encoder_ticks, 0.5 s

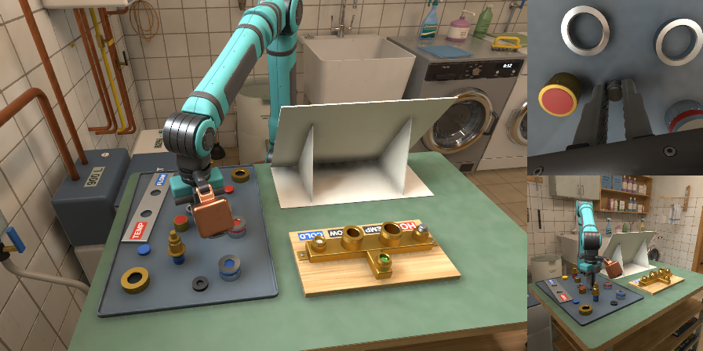R joints 29 4 106 0 70 -44, 606 -299 856, 0 0 -100, -26 97 0, 15. Base. Camera 1201 -222 1392, -81 10 -58, 12 99 0
2375,2097,3253,2049,2841,1549,15,0,0,2048

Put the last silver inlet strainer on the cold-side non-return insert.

2344,2087,3214,2049,2891,1580,11,0,0,2048
